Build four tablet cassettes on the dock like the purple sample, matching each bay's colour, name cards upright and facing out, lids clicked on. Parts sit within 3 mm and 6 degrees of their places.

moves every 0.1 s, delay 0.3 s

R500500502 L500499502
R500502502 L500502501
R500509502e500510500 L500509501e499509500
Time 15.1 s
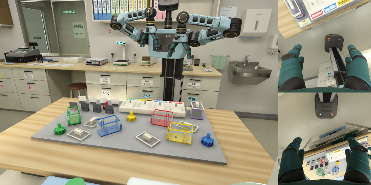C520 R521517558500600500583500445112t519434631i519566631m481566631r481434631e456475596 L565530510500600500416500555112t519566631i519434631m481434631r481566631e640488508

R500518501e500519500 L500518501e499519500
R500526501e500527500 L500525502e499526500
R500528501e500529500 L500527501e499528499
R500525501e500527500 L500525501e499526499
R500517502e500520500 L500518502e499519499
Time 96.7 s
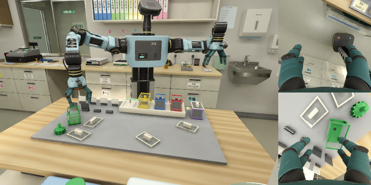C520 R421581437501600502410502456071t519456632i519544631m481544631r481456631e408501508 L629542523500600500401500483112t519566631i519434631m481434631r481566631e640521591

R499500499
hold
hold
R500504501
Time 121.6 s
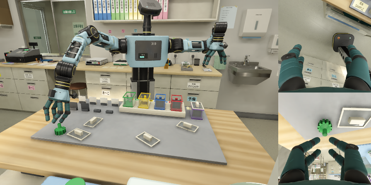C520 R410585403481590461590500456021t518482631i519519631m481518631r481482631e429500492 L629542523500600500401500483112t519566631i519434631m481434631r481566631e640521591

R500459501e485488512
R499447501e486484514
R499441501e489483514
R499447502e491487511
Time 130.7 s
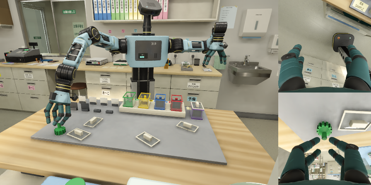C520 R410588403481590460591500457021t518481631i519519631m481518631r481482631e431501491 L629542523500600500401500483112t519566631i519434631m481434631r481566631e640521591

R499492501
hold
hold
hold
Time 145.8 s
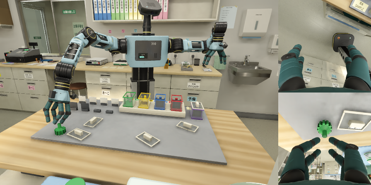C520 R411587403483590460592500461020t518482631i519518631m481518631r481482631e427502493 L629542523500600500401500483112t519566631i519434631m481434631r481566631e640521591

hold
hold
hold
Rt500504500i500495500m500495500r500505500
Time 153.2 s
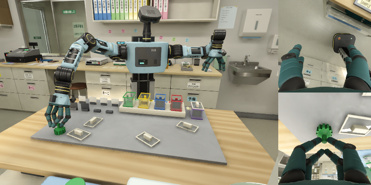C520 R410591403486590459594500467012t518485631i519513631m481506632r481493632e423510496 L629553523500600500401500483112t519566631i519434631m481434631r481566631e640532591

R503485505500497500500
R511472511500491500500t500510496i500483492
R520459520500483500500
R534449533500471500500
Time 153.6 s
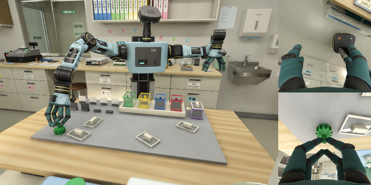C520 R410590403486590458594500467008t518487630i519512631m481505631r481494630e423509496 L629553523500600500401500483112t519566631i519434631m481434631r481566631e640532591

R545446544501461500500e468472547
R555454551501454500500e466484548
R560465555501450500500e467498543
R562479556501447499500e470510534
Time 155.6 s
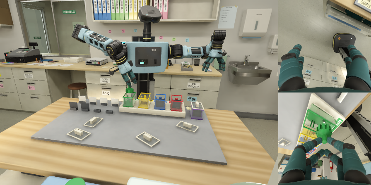C520 R491565474539591516463499593008t518487630i519512631m481505631r481494630e412497512 L629553523500600500401500483112t519566631i519434631m481434631r481566631e640532591

R499503500502500499500
R499507499504501499500e500508494
R498513499e499513492
R499517500e499514492
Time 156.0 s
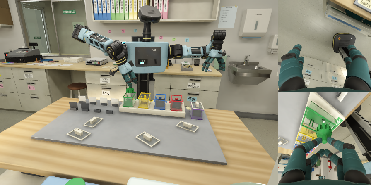C520 R491565474539590518461499592008t518487630i519512631m481505631r481494630e412497512 L629553523500600500401500483112t519566631i519434631m481434631r481566631e640532591

R499520500e501510493
R499520501500500500500
R499519501t500509497i500482491
R499516501
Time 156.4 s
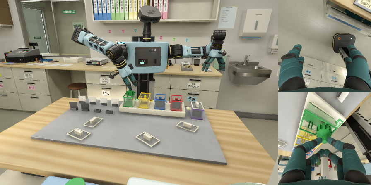C520 R491570474540589521462496592008t518487630i519512631m481505631r481494630e412501510 L629553523500600500401500483112t519566631i519434631m481434631r481566631e640532591

R499512501
R499509501t500507497i500487494m500489494r500511494
R499505501t500503499i500496498m500496498r500504498
Rt500499500i500501500m500501500r500499500
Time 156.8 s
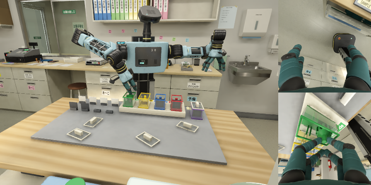C520 R491577474540589521462495592008t518487631i519511631m481505631r481494630e412503508 L629553523500600500401500483112t519566631i519434631m481434631r481566631e640532591

Rt500497500i500504500m500503500r500497500
Rt500496500i500504500m500504500r500496500
hold
Rt500499500i500501500m500508500r500494500
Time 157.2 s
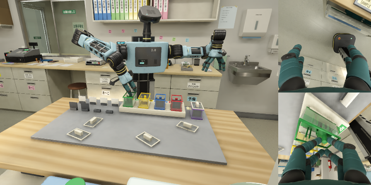C520 R491578474540589521462496592011t518486631i519513631m481506631r481492631e412504507 L629553523500600500401500483112t519566631i519434631m481434631r481566631e640532591

Rt500501500
Rm500506500
Rr500497500
hold
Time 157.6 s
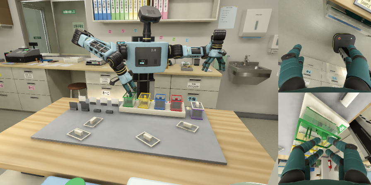C520 R491578474540590521462496592017t518483631i519516631m481511631r481488631e412504507 L629553523500600500401500483112t519566631i519434631m481434631r481566631e640532591

hold
R500492501
R500483501
R499468501
R499457501
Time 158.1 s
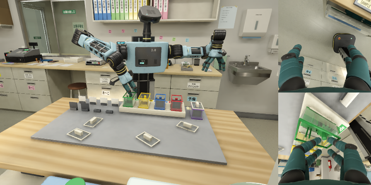C520 R491578474540590521462496592016t518484631i519516631m481516631r481484631e412504507 L629553523500600500401500483112t519566631i519434631m481434631r481566631e640532591

R499459501
R499468501
R500482501
hold
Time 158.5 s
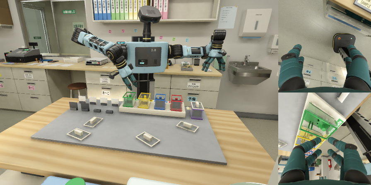C520 R491567474540590520462496592016t518484631i519516631m481516631r481484631e411501510 L629553523500600500401500483112t519566631i519434631m481434631r481566631e640532591

hold
R499499501
hold
hold
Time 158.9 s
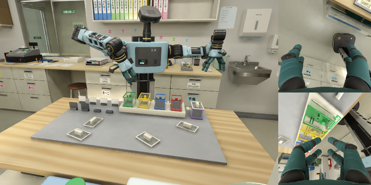C520 R491561474540589521462496592016t518484631i519516631m481516631r481484631e411499511 L629553523500600500401500483112t519566631i519434631m481434631r481566631e640532590

R497499500500501500500
R493499497500504501500
R486497493500510503500e496496507
R477495488501516504500e494495511
R468493484502522505500e491495516
R459491481502527506500e488497520
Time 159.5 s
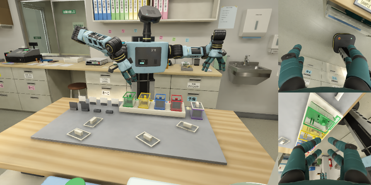C520 R489561473539590519466495594016t518484631i519516631m481516631r481484631e410499512 L629553523500600500401500483112t519566631i519434631m481434631r481566631e640532591

R452490480503533506500e485499523
R445489480504539506500e483501526
R439489482506544505500e481505529
R435490484507548503500e481509530
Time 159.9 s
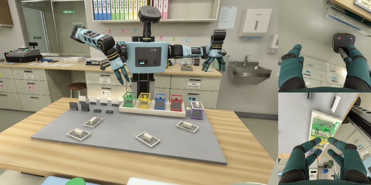C520 R477558466538592509496491600016t518484631i519516631m481516631r481484631e406498519 L629553523500600500401500483112t519566631i519434631m481434631r481566631e640532590

R433493488509550500500e481513530
R434497492511553498500 L499499501
R438502496514554496500
R445509499517554494500e484529521
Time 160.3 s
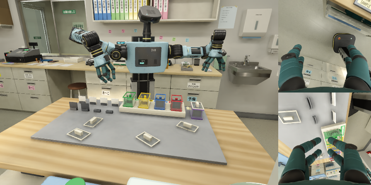C520 R458555460537593498542485589016t518484631i519516631m481516631r481484631e401500527 L629553523500600500401500483112t519566631i519434631m481434631r481566631e640532591

R454515500519553492500e487533514
R464520500521552491500e489537510
R475524499523550491500e492537503
R487526498524546492500e495537494
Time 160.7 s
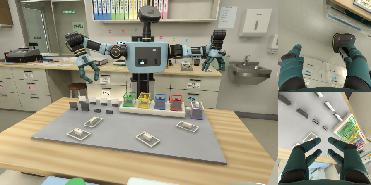C520 R437556458539592490585469543016t518484631i519516631m481516631r481484631e394509536 L629553523500600500401500483112t519566631i519434631m481434631r481566631e640532591

R497527495525543494500e499534486
R506524492525539496500e503532479
R513520489524537499500
R517515487523534502500
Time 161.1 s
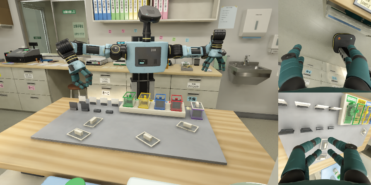C520 R429565457543590491586456473016t518484631i519516631m481516631r481484631e391524537 L629553523500600500401500483112t519566631i519434631m481434631r481566631e640532590

R518510486521533506500e513522467
R518505486518531509500e513504468
R515499485515530513500e512488471
R511494485512528515500e512475474 Le501499500
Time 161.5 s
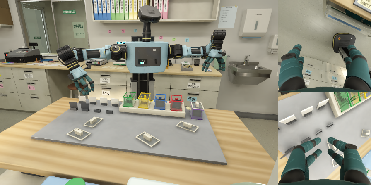C520 R433571453541591498568468434016t518484631i519516631m481516631r481484631e393533530 L629553523500600500401500483112t519566631i519434631m481434631r481566631e640532591

R507490486509527516500e512474477 Le501499500
R502487487506526516500e513476480
R499485488503525515500e511480485
R496484489501522514500e511480486
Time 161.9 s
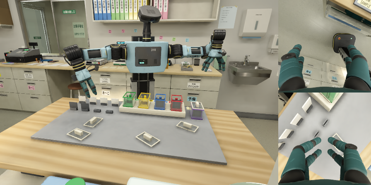C520 R438572448528596504543491410016t518484631i519516631m481516631r481484631e398532519 L629553523500600500401500483112t519566631i519434631m481434631r481566631e640532591

R495484491500520513500e509483490
R494485493499516511500e508484492
R495488495499513509500e506488495
R496491497499509506500e505492495
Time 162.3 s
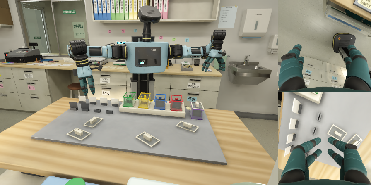C520 R437567443511599502516501401016t518484631i519516631m481516631r481484631e402524513 L629553523500600500401500483112t519566631i519434631m481434631r481566631e640532591

R497494499499506504500e503495497
hold
hold
hold
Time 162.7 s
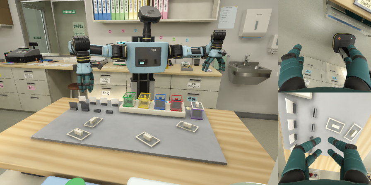C520 R435563441501600501501501400016t518484631i519516631m481516631r481484631e404519511 L629553523500600500401500483112t519566631i519434631m481434631r481566631e640532591

hold
B495501491
B484504475
B473508458
B467510449
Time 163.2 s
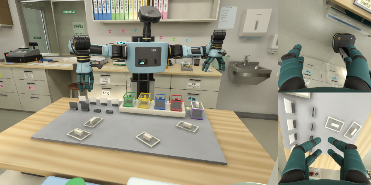C520 R435562441500600500499500400016t518484631i519516631m481516631r481484631e404518510 L629553523500600500401500483112t519566631i519434631m481434631r481566631e640532591

B469509451
B477506464
B489503483
hold
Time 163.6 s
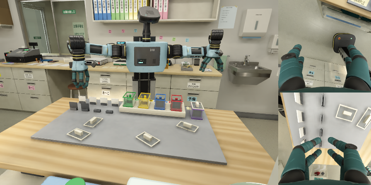C520 R422563461500600500489500401016t518484631i519516631m481516631r481484631e398519533 L623553521500600500400500494112t519566631i519434631m481434631r481566631e642532587

hold
hold
hold
hold
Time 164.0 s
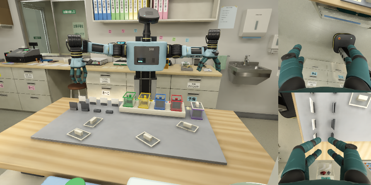C520 R415563473500600500482500402016t518484631i519516631m481516631r481484631e396518547 L620553520500600500400500500112t519566631i519434631m481434631r481566631e643532584

hold
hold
hold
hold
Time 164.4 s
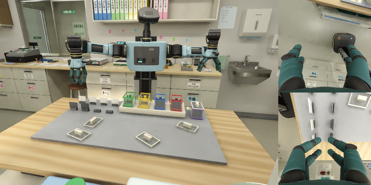C520 R415562473500600500482500402016t518484631i519516631m481516631r481484631e396519547 L620553520500600500400500500112t519566631i519434631m481434631r481566631e643532585

hold
R495505498
R489512493
R480526485
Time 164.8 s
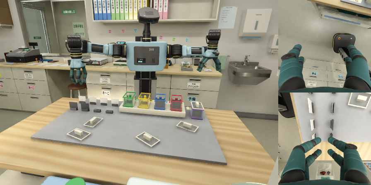C520 R415563473500600500482500402016t518484631i519516631m481516631r481484631e396518547 L620553520500600500400500500112t519566631i519434631m481434631r481566631e643532585

R474537480
R475545482
R481546487499501500500
R489538494
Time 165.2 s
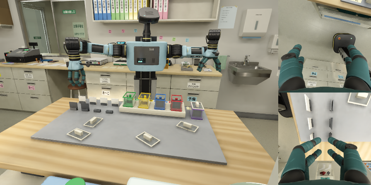C520 R412566471500600500482500402016t518484631i519516631m481516631r481484631e397519545 L620553520500600500400500500112t519566631i519434631m481434631r481566631e643532585

R496526499
R499514501
hold
hold
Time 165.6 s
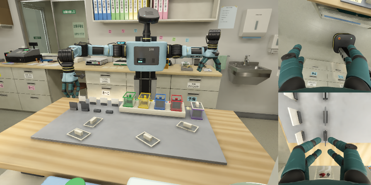C520 R405582465500600501481501402016t518484631i519516631m481516631r481484631e399524542 L620553520500600500400500500112t519566631i519434631m481434631r481566631e643532585

hold
hold
R500502501
R500506500
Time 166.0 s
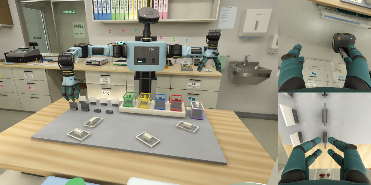C520 R405585465500600500481500402016t518484631i519516631m481516631r481484631e398525542 L620553520500600500400500500112t519566631i519434631m481434631r481566631e643532585

R500510500
R500512500t500504500i500495500m500496500r500504500
R500511501
R500509501t500504500m500496500
Rt500504500i500495500m500496500r500504500
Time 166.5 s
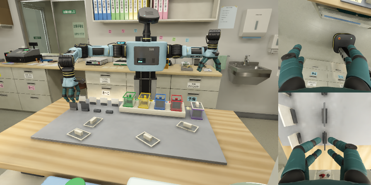C520 R405588465500600500481500402014t518484631i519515631m481515631r481484631e399526541 L620553520500600500400500500112t519566631i519434631m481434631r481566631e643532585

Rt500504500i500495500m500496500r500504500
Rt500504500m500496500
Rt500504500i500495500m500496500r500504500
Rt500499500i500500499m500495500r500504500
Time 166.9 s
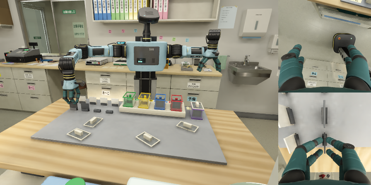C520 R405591465500600500481500402003t518490631i519509631m481510631r481489631e399527541 L620553520500600500400500500112t519566631i519434631m481434631r481566631e643532585

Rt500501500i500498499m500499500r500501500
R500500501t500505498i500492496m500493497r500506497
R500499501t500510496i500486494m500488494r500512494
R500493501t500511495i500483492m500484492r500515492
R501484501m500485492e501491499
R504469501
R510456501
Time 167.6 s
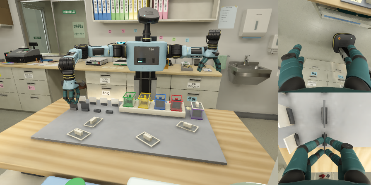C520 R405591465500600500481500402000t518492631i519508631m481508631r481491631e399527541 L620553520500600500400500500112t519566631i519434631m481434631r481566631e643532585

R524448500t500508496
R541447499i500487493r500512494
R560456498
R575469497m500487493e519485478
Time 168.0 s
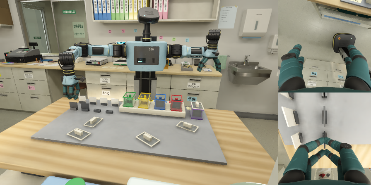C520 R406582465500600500481500402000t518494630i519504630m481505630r481495629e399523542 L620553520500600500400500500112t519566631i519434631m481434631r481566631e643532585

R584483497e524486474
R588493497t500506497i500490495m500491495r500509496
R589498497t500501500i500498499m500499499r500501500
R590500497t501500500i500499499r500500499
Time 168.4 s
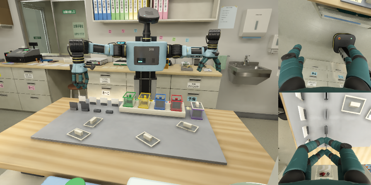C520 R424566464500600500481499402000t518494630i519504630m481505630r481494629e402518537 L620553520500600500400500500112t519566631i519434631m481434631r481566631e643532585

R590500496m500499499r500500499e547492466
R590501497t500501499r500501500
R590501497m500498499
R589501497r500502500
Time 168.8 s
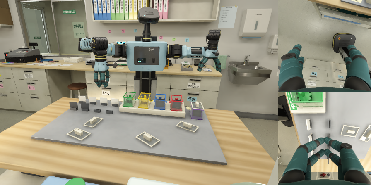C520 R454564462499600500481500402000t518493631i519506630m481507630r481493630e413515527 L620553520500600500400500500112t519566631i519434631m481434631r481566631e643532585

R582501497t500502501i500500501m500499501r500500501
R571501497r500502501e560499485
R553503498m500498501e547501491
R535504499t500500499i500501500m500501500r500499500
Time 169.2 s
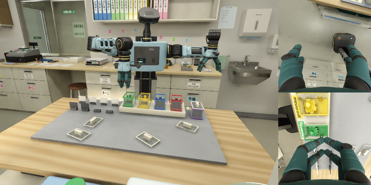C520 R486565461499600500481500402000t518492630i519506630m481506630r481493630e433513516 L620553520500600500400500500112t519566631i519434631m481434631r481566631e643532585

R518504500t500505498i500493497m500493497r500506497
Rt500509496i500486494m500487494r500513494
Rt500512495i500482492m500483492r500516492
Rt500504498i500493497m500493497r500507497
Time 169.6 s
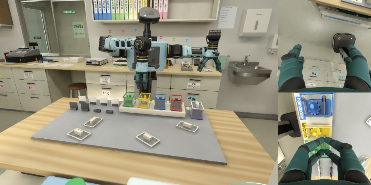C520 R507565460499600500481500402000t518493631i519507631m481507631r481493631e450513512 L621553520500600500400500500112t519566631i519434631m481434631r481566631e643532585

Rt500502499i500496498m500497499r500503499
R498499501t500501499i500497498
R492499502t500499499i500500498m500500499r500500499
R483499502t500493500i500507500m500507500r500494500
R466499503t500489500i500511500m500511500r500491500
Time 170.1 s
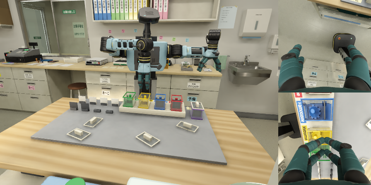C520 R508566459500600500481500402000t518494631i519506631m481505631r481493631e452514512 L620553520500600500400500500112t519566631i519434631m481434631r481566631e643532585

R450500504i500510501r500491501
R433501505e448498513
R422503505t500499500r500497500
R415507506i500501500m500501500r500499500
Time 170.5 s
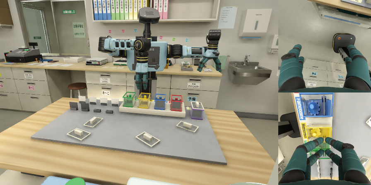C520 R504566460500600500481500402006t518488631i519511631m481510631r481489631e447514512 L620553520500600500400500500112t519566631i519434631m481434631r481566631e643532585

R413512506
R412517506i500499500m500499500e450510529
R412520505
R412522506
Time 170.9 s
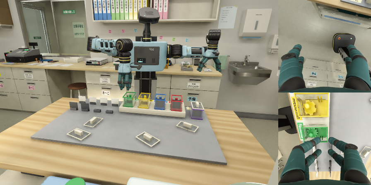C520 R479567461501600499481499402018t518483631i519517631m481517631r481483631e427514518 L620553520500600500400500500112t519566631i519434631m481434631r481566631e643532585

R412523506
R412522506
R414522506e478510524
R422520505
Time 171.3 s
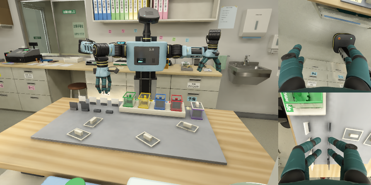C520 R445574463501600500481500402017t518483631i519516631m481516631r481483631e407520532 L620553520500600500400500500112t519566631i519434631m481434631r481566631e643532585

R432518505
R449514504
R466510502
R482505501
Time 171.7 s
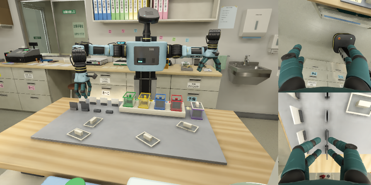C520 R419581464501600500481500402016t518483631i519516631m481516631r481483631e401523539 L620553520500600500400500500112t519566631i519434631m481434631r481566631e643532585

hold
hold
R500499501
hold
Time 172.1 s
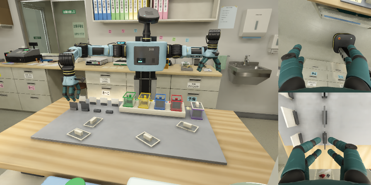C520 R405585465501600500481500402016t518483631i519516631m481516631r481483631e399525541 L620553520500600500400500500112t519566631i519434631m481434631r481566631e643532585

hold
R501502501
R502506501
R502510501
R501512501t500504500i500495500m500495500r500505500
R500511501
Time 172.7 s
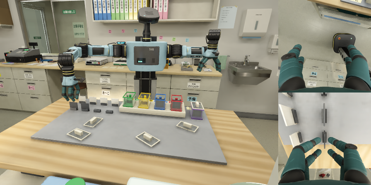C520 R405585465500600500481500402016t518483631i519516631m481516631r481483631e399525541 L620553520500600500400500500112t519566631i519434631m481434631r481566631e643532585

R500509501i500495500r500505500
R500505501t500504500i500495500m500495500r500505500
Rt500504500i500495500m500495500r500505500
Ri500495500m500495500r500505500
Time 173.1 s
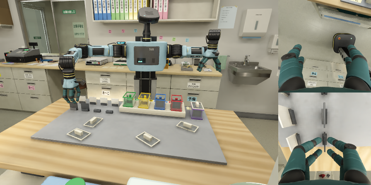C520 R405589465500600500481500402011t518486631i519513631m481513631r481486631e399526541 L620553520500600500400500500112t519566631i519434631m481434631r481566631e643532585

Rt500504500i500495500m500495500r500505500
Rt500501500i500499499m500499499r500502499
Rt500503499i500493497m500493497r500508497
Rt500507496i500487493m500487493r500513493
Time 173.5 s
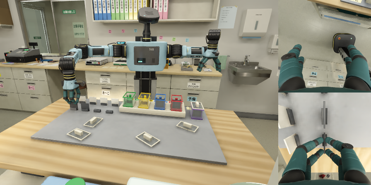C520 R405591465500600500481500402002t518490631i519509631m481509631r481491632e399526541 L620553520500600500400500500112t519566631i519434631m481434631r481566631e643532585

R500499501t500510495i500483491m500483491r500517491
R500493501i500484492m500484492
R501484501t500508496
R504469501
R510456501e502484499
